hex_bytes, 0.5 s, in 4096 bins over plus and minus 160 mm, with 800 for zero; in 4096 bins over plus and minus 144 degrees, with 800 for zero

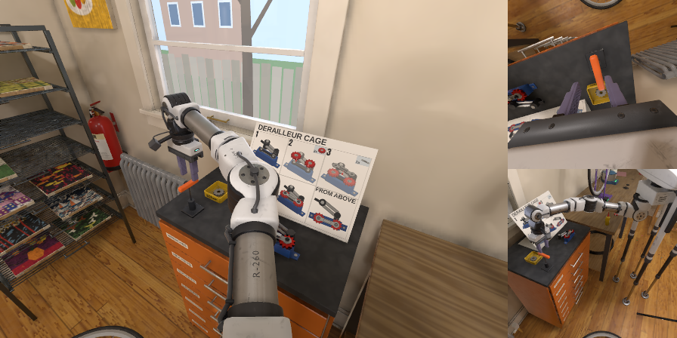R -210 427 626, -1 100 0, -79 -1 61, 45. Base. Head -8 33. Camera 595, 0 55 84, 100 0 0

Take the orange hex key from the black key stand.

81187C81F8007FF7F597A800800800800800
